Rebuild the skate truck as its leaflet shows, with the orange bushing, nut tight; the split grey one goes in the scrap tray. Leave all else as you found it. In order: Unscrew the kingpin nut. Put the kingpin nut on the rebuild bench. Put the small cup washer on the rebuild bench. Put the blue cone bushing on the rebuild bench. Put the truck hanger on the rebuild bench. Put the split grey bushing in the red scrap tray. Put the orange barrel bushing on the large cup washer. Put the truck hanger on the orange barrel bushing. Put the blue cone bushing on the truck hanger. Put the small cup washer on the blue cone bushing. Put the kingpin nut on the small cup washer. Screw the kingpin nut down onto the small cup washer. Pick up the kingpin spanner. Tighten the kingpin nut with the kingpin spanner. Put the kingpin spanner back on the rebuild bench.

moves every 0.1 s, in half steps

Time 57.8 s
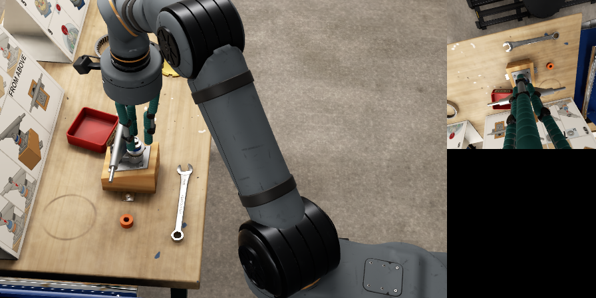C551 R469739447500600500546500411024e497637404

R528500491
R509500484
R481500488
R467500494
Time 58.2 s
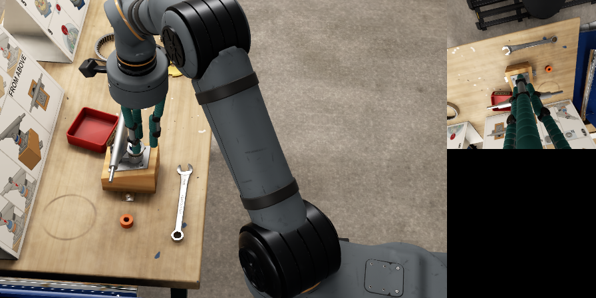C551 R470739446500600501546501411024e498635402

R473500497
hold
R496500496
hold
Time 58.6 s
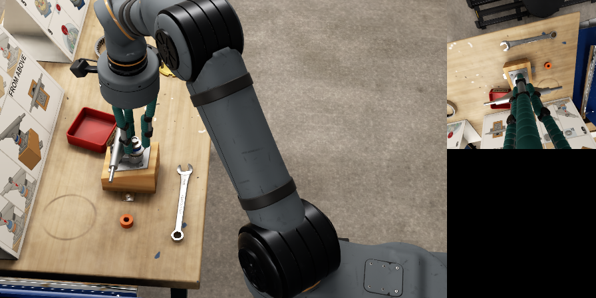C551 R467739445500600500546500411024e496636403

R500500500
R502500510
R505500518
R519502515
